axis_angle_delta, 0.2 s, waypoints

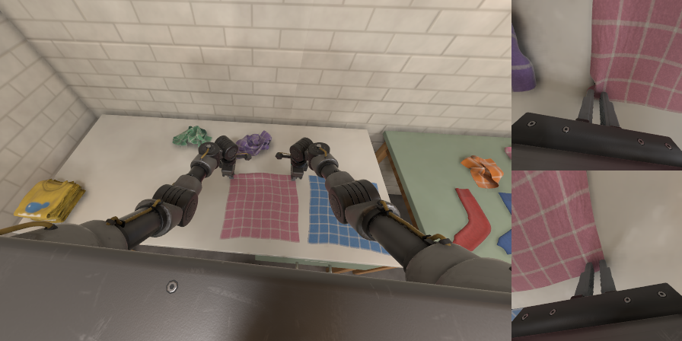R 604 -125 813, 0 0 -100, 100 1 0, 12. L 584 170 813, 1 0 -100, -100 0 -1, 12. Base. Head 6 57. Camera 118 7 1598, 54 5 -84, 10 -99 0

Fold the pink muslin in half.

right position: -0.3 0.0 -0.3; rotation: 0.00 0.02 -1.00 0.5; gripper: 0.8
left position: -0.3 0.1 -0.4; rotation: -0.07 1.00 -0.03 0.6; gripper: 0.8
base: 0.0 0.0 0.0
head: 0.1 0.0
